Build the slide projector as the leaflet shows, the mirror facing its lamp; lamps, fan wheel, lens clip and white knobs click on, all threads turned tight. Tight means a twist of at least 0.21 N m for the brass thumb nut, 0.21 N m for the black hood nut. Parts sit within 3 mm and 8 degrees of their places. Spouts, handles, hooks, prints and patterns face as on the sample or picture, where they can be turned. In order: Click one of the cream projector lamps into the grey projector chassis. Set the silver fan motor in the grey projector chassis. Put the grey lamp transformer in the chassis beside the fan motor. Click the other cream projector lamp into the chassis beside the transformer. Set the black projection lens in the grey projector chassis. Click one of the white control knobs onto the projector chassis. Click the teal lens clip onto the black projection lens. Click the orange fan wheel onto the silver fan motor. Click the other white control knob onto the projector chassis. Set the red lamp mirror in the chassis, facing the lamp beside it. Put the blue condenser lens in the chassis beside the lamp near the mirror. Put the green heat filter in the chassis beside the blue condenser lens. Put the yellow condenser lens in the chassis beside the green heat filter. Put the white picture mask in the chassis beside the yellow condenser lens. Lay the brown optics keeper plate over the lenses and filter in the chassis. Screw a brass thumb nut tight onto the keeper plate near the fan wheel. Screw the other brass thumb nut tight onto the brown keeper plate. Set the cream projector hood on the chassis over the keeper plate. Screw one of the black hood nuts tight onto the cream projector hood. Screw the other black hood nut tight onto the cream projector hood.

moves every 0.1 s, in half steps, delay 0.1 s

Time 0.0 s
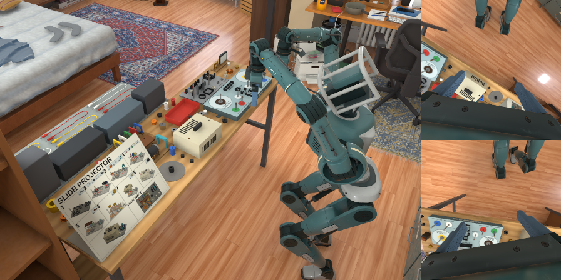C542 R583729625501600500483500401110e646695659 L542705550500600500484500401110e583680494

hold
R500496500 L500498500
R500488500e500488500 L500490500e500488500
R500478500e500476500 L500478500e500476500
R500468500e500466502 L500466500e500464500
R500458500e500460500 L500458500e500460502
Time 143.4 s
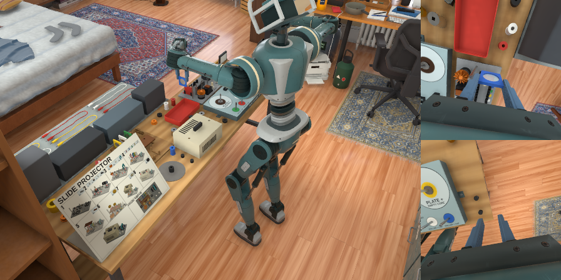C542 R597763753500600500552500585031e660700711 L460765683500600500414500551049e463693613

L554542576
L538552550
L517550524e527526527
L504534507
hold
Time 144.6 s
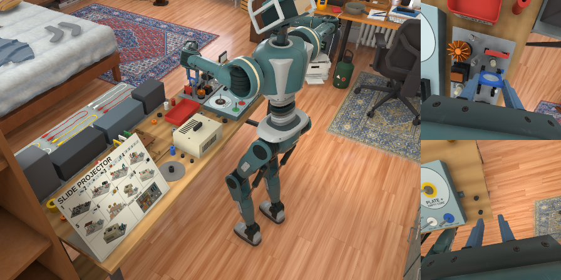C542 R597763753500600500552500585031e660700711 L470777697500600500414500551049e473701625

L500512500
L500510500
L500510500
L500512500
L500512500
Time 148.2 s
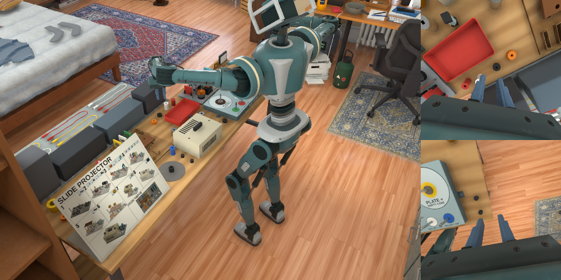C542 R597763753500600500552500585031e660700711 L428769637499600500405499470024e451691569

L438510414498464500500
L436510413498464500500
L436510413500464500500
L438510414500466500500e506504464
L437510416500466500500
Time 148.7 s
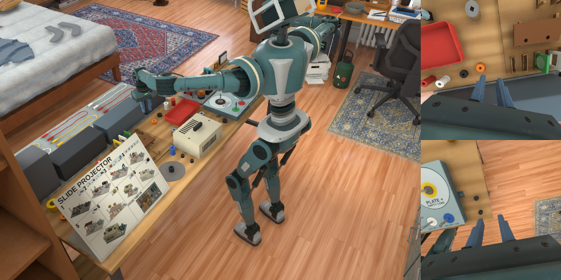C542 R597763753500600500552500585031e660700711 L412771614500600500419500441024e452694555

L436510415500464502500
L436514413498464501500
L441514419500468500500
L455518436500474500500
L471520458500484500500
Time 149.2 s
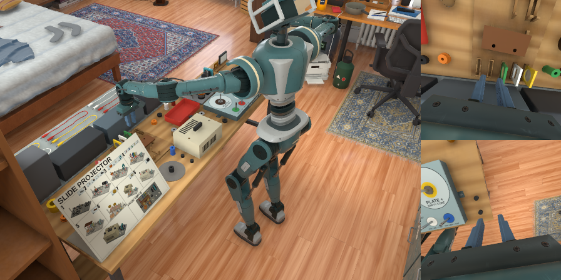C542 R597763753500600500552500585031e660700711 L395775589500600500444500417024e454698549

L486514482
L497504497500498502500
hold
hold
L500520500
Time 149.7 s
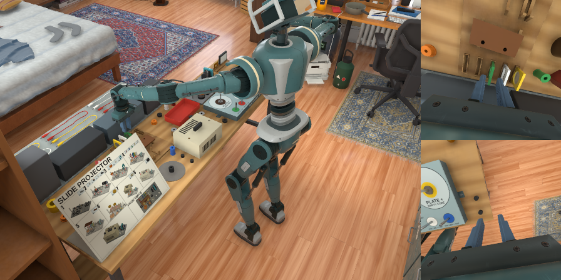C542 R597763753500600500552500585031e660700711 L392777585500600500449500414024e454698549

L500538500
L500544500e494512519
L500536500
L500522500
hold
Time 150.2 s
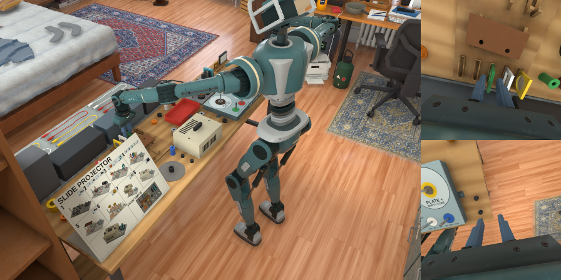C542 R597763753500600500552500586031e660700711 L392786585500600500448499414024e453701552

hold
L500500500500500500476
hold
hold
hold
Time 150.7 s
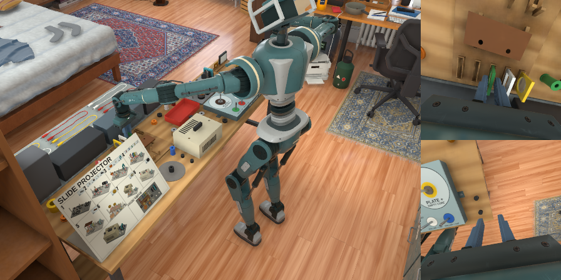C542 R597763753500600500552500586031e660700711 L392787585500600500448500414006e453701552

hold
hold
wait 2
L500474502
L504448507
L522434530
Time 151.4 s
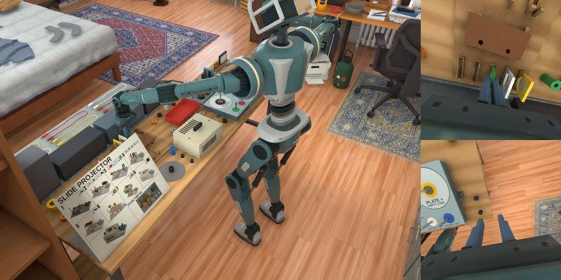C542 R597763753500600500552500585031e660700711 L392783585500600500449500414005e453699551

L539436554
L551452571
L559470581e497478514
L562484586500500498500
L562490586
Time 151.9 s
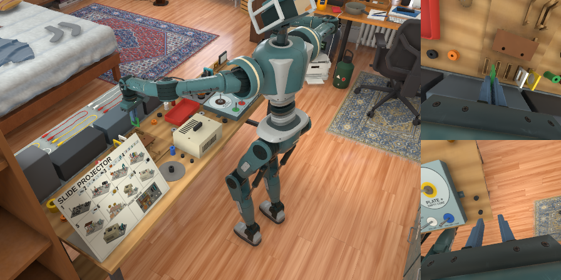C542 R597763753500600500552500585031e660700711 L404770602499600499448499414005e453693551

L562494586
L563496584
L562496586e492490552
L562496586e496484554
L562496588
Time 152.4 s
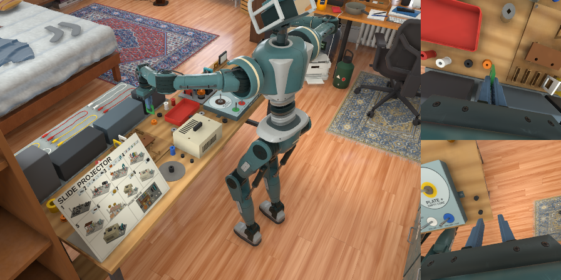C542 R597763753500600500552500585031e660700711 L420769626500600499449499414005e451691563

L564496587
L562494586
L563496584
L562496586e509492576
L560496586
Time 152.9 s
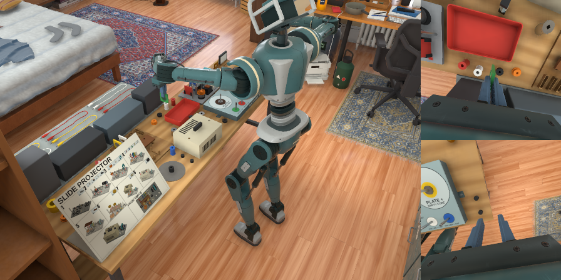C542 R597763753500600500552500585031e660701710 L435768647500600499449499414005e451690578

L560496586
L563498584
L562496586e528500582
L562496586
L562496586
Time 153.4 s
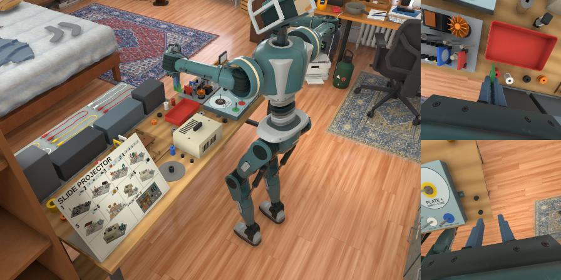C542 R597763753500600500552500586031e660700711 L452767673500600499449499414005e458690604

L562498586
L560498586
L561502584e561514582
L554516576
L543532561
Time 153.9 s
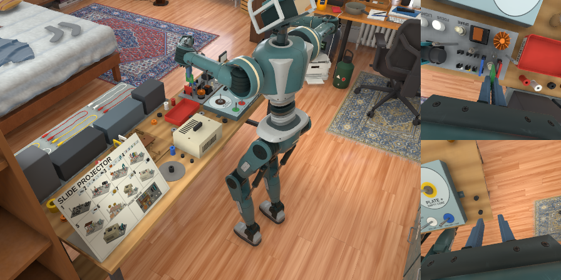C542 R597763753500600500552500586031e660700711 L469767696500600499449500414005e473695625

L523546534
L507548512
L500532500
hold
L498500500
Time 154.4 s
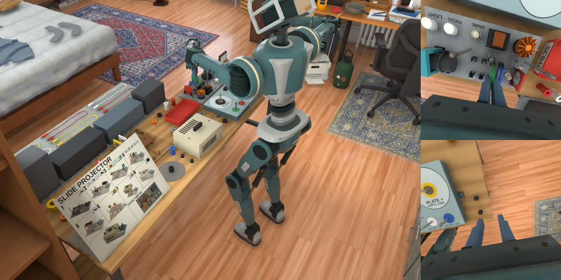C542 R597763753500600500552500586031e660700711 L473777702500600500449500414005e478702630

hold
hold
L500504500500498500500
L500508500
L500512502500500502500
L500512502
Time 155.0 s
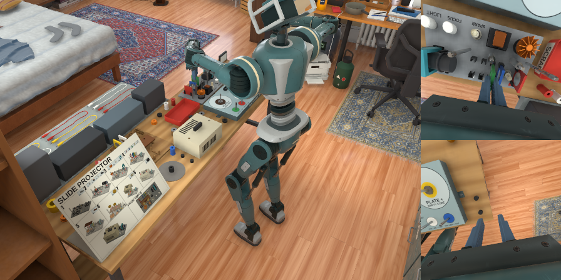C542 R597763753500600500552500585031e660700711 L473778702500600500449500414005e478703630

L500512500
L500512498
L500512500
L500512500
L500512500
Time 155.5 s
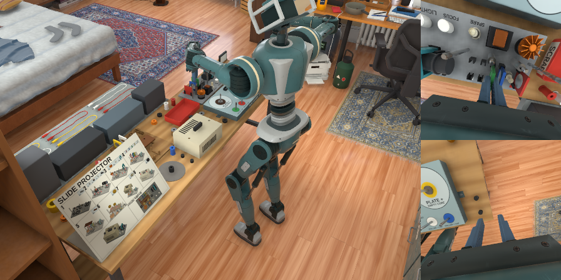C542 R597763753500600500552500585031e660700711 L473781702499600499449499414005e479705631

L500512500
L500510500
L500510500
L500510500
L500508500
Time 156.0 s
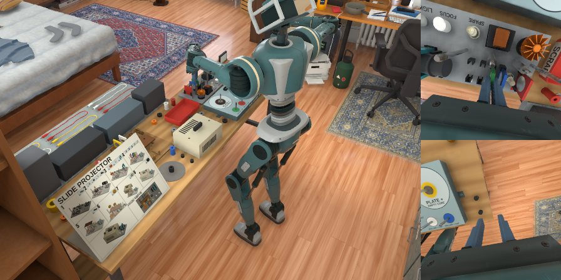C542 R597763753500600500552500585031e660700711 L473784702499600499449499414005e480707631

hold
hold
L500502500500500500510
hold
hold
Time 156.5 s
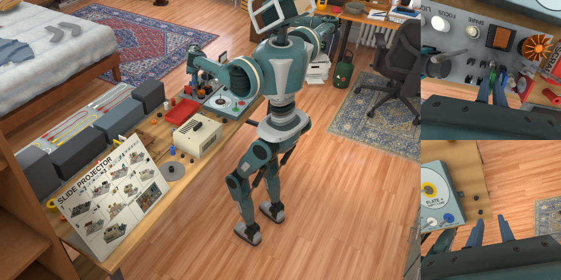C542 R597763753500600500552500585031e660700711 L473785702499600500449499414015e480707631

hold
L500490500
L500466500e492474498
L494442492e478454487
L483432476
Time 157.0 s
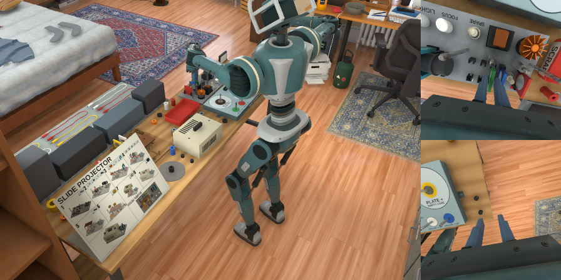C542 R597763753500600500552500585031e660700711 L472778702499600500449499414015e478702630

L469442456500500500509
L452464431501500502500
L441488417e435468419
L436498411501500502500e441476419
L438502412e449482412
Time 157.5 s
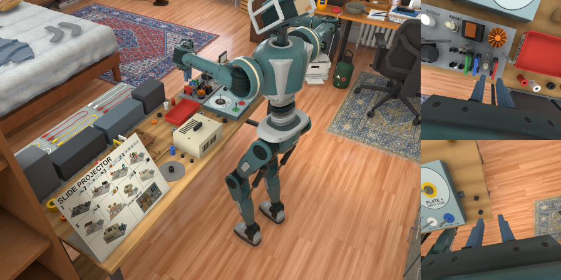C542 R597763753499600500552501585031e660700711 L460770684497600501449499414024e462692612

L439504410501500502500e454490413
L438504412e463490411
L436502413501500502500e470490417
L438504412501500502500
L436504411
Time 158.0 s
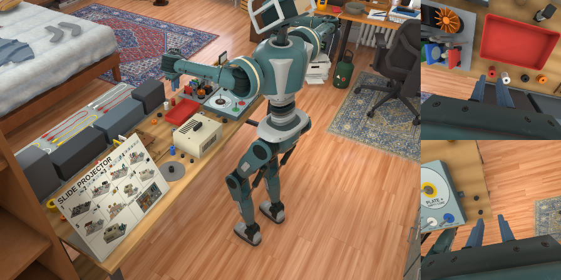C542 R597763753499600500552501585031e660700711 L444771659495600503449500414024e453690588

L438504414501500502500
L436504411501500504500e492496420
L437504409
L438502412501500502500
L438502414501500502500
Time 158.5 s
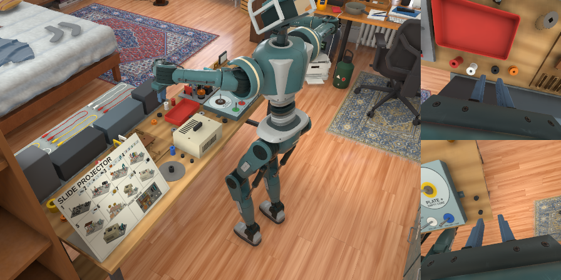C542 R597763753499600500552501585031e660701711 L427772635492600504449500414024e451690565

L438502414501500504500
L436504413e511504437
Re498494501 L438504414501500502500e513504444
L438502414501500502500
L436504411501500504500
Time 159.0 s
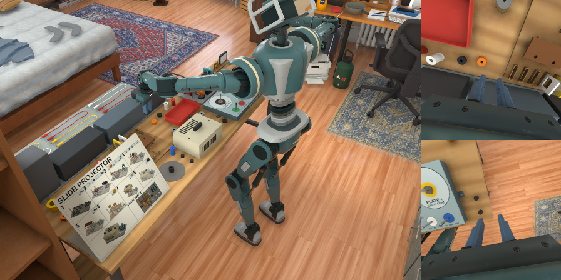C542 R597763753499600500552500585031e660700711 L411772612490599506449500414024e454693548

L436506411501500504500
L436504411
L436502411501500502500
L438504414501500504500
L436506413501500504500e507506487
